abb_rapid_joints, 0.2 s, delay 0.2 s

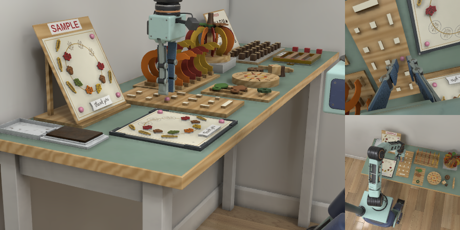R joints -8 43 -20 98 20 43 -22, 543 -59 58, 0 0 -100, 0 100 0, 25. Torso joints 335. Base. Camera -104 1221 401, 42 -86 -28, -90 -45 2
MoveAbsJ [-8.2,42.5,-20.0,98.2,19.8,42.8,-21.8], vmax, fine, tool0;
g_MoveTo 24.8;
Set_torso [334.6];
Set_base [0.0,0.0,0.0];

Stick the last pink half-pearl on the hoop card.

MoveAbsJ [-7.7,44.2,-19.3,98.1,20.4,41.2,-22.2], vmax, fine, tool0;
Set_base [0.1,-0.1,0.0];
